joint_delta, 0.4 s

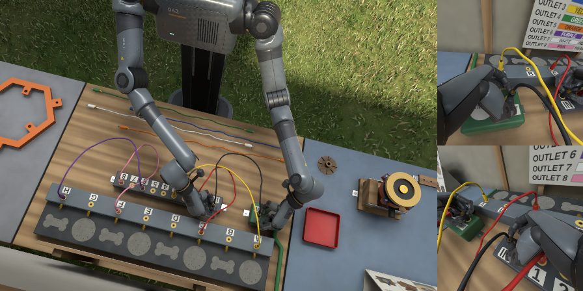R joints 53 2 -53 54 57 -38 49, 622 209 46, -30 64 -71, 95 26 -16, 0, tips 15 34 107, 25 57 110, 6 45 63, -14 43 56. L joints 22 25 21 74 58 -75 4, 624 372 58, 1 -69 -72, -99 -11 9, 2, tips 18 -33 107, 25 -57 109, 6 -45 63, -14 -43 56. Torso joints 722. Base. Camera 877 175 1236, -38 0 -92, -22 97 9

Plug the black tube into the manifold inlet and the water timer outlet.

R512477499442528514464499t505519491i498481487m500500500r500500500 L493497473505456529492498t503482492i499518488m500500500r500500500 T499
